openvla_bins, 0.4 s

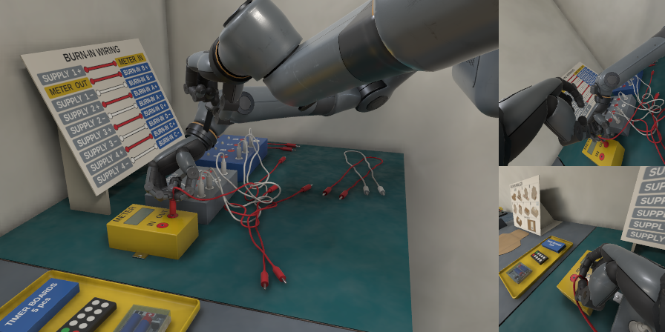R -141 67 806, 13 91 -40, -99 15 1, 0, tips 17 35 108, 24 51 105, 6 44 70, -13 40 62. L -58 -87 701, -20 70 69, 42 69 -58, 7, tips 17 -30 108, 25 -63 109, 6 -44 75, -13 -40 66. Base. Camera 424, 0 -94 -35

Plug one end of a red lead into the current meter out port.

129 137 133 128 128 128 0 127 121 132 129 134 133 128 128 125 128 128 125 128 128 128 128 128 128 20 128 128 128 128 128 128 128 128 128 128 128 128 128 128 128
